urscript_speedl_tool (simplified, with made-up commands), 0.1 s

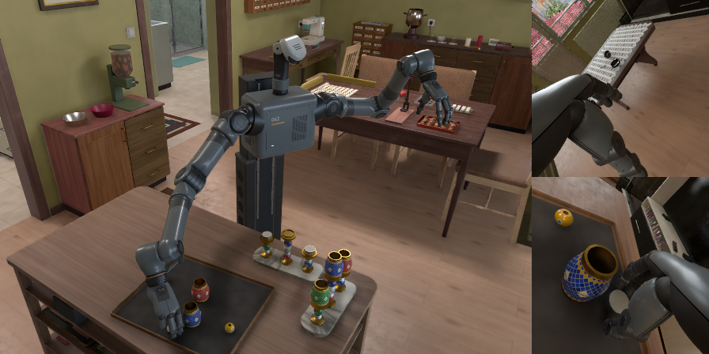R -261 993 868, 0 100 0, 48 0 -88, 45, tips 17 16 124, 26 78 125, 6 78 125, -13 41 66. L 653 571 1534, 0 100 0, -49 0 87, 96, tips 17 13 122, 29 -106 123, 6 -107 125, -18 -107 121. Camera 1020, 1 49 87, 100 -2 0

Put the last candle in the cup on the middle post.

right: speedl(in_tool([0.002, -0.016, 0.000, 0.00, 0.00, 0.00]), a=5)
right: rq_move(135)
right: set_thumb([0.000, 0.000, 0.000])
right: set_index([0.000, 0.000, 0.000])
right: set_middle([0.000, 0.000, 0.000])
right: set_ring([0.000, 0.000, 0.000])
left: speedl(in_tool([0.000, 0.000, 0.000, 0.00, 0.00, 0.00]), a=5)
left: rq_move(0)
left: set_thumb([0.000, 0.000, 0.000])
left: set_index([0.000, 0.000, 0.000])
left: set_middle([0.000, 0.000, 0.000])
left: set_ring([0.000, 0.000, 0.000])
